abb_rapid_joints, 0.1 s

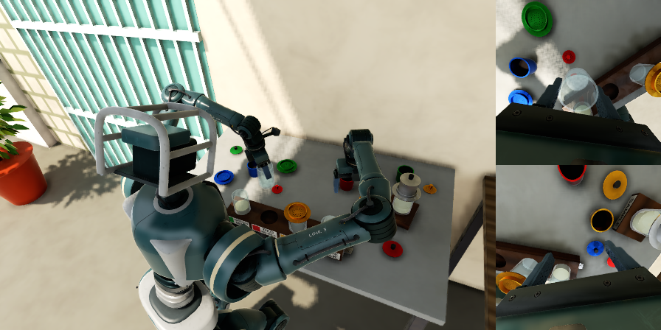R joints 108 36 -108 79 -74 86 -3, 540 -213 155, 0 0 -100, 70 -72 0, 96. L joints 118 31 -107 114 -77 73 51, 409 69 170, 16 -8 -98, -49 -87 -1, 61. Torso joints 326. Base. Camera -143 -558 964, 45 59 -67, 72 -69 -13
T_ROB_R: MoveAbsJ [108.5,35.6,-108.1,79.5,-73.9,86.1,-3.2], vmax, fine, tool0;
T_ROB_R: g_MoveTo 96.3;
T_ROB_L: MoveAbsJ [118.2,30.8,-107.1,114.4,-76.9,72.5,50.8], vmax, fine, tool0;
T_ROB_L: g_MoveTo 60.5;
Set_torso [325.8];
Set_base [0.0,0.0,0.0];

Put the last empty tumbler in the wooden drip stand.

T_ROB_R: MoveAbsJ [105.7,32.5,-108.1,69.0,-74.2,86.0,-9.1], vmax, fine, tool0;
T_ROB_L: MoveAbsJ [119.2,23.4,-106.9,118.2,-77.3,69.6,63.0], vmax, fine, tool0;
T_ROB_L: g_MoveTo 52.6;
Set_torso [326.8];
Set_base [-0.1,-0.1,0.0];
